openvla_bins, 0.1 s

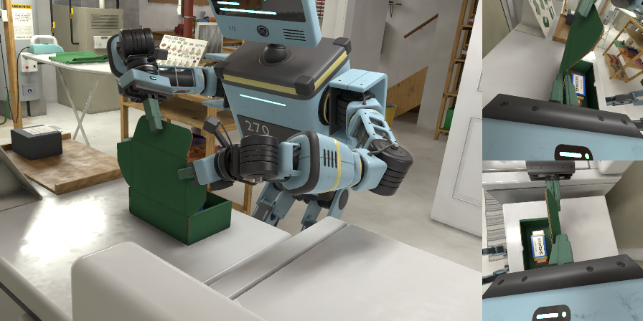R -188 -76 1013, 26 94 -24, -60 -4 -80, 0. L -117 26 967, -72 15 68, 65 -22 73, 3. Base. Camera 517, 7 -94 -33

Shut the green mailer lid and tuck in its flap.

131 132 134 128 128 128 1 128 128 128 128 128 128 0 128 128 128
